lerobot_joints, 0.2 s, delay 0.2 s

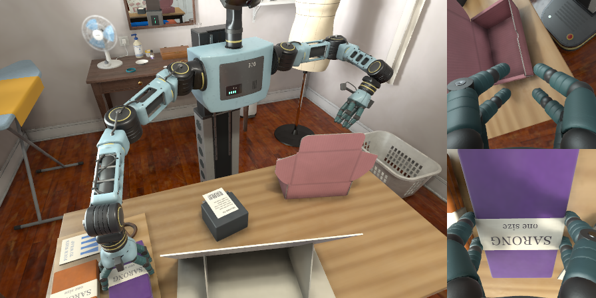R joints 67 64 -77 48 88 -78 -99, 484 -586 831, 0 0 -100, 13 99 0, 101, tips 19 -60 132, 19 57 133, -19 58 133, -19 -60 133. L joints 73 92 -74 113 124 -77 -28, 385 299 985, -1 -59 -81, -71 58 -41, 27, tips 19 22 131, 19 -22 131, -19 -22 131, -19 22 131. Torso joints 678. Base. Camera 944 -529 1520, -71 38 -60, 48 88 -2
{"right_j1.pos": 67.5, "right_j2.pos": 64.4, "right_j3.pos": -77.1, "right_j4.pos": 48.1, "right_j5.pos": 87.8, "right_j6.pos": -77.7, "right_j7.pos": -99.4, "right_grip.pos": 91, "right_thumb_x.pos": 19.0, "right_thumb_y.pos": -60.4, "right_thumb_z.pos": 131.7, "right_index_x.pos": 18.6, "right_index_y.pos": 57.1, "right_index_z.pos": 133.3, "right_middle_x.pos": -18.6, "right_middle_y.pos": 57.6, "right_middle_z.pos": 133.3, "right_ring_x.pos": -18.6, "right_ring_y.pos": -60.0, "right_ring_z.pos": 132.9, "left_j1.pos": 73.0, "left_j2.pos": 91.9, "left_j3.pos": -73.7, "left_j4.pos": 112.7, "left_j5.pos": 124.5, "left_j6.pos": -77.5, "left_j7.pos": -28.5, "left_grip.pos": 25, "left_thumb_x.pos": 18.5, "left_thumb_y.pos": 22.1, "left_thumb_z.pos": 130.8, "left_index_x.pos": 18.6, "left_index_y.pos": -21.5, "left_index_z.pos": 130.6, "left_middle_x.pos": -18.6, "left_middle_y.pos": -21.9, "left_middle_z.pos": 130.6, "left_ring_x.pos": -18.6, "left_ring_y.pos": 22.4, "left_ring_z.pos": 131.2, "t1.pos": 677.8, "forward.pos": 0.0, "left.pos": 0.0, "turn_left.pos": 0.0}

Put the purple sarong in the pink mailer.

{"right_j1.pos": 69.7, "right_j2.pos": 77.4, "right_j3.pos": -75.0, "right_j4.pos": 69.7, "right_j5.pos": 87.8, "right_j6.pos": -83.8, "right_j7.pos": -94.6, "right_grip.pos": 77, "right_thumb_x.pos": 19.0, "right_thumb_y.pos": -54.5, "right_thumb_z.pos": 133.2, "right_index_x.pos": 18.6, "right_index_y.pos": 44.9, "right_index_z.pos": 135.4, "right_middle_x.pos": -18.6, "right_middle_y.pos": 44.7, "right_middle_z.pos": 135.5, "right_ring_x.pos": -18.6, "right_ring_y.pos": -42.3, "right_ring_z.pos": 136.5, "left_j1.pos": 73.0, "left_j2.pos": 92.1, "left_j3.pos": -73.7, "left_j4.pos": 112.9, "left_j5.pos": 124.5, "left_j6.pos": -77.4, "left_j7.pos": -28.5, "left_grip.pos": 24, "left_thumb_x.pos": 18.5, "left_thumb_y.pos": 22.6, "left_thumb_z.pos": 130.9, "left_index_x.pos": 18.6, "left_index_y.pos": -21.8, "left_index_z.pos": 130.6, "left_middle_x.pos": -18.6, "left_middle_y.pos": -22.1, "left_middle_z.pos": 130.7, "left_ring_x.pos": -18.6, "left_ring_y.pos": 22.3, "left_ring_z.pos": 130.4, "t1.pos": 677.9, "forward.pos": 0.1, "left.pos": 0.1, "turn_left.pos": 0.0}
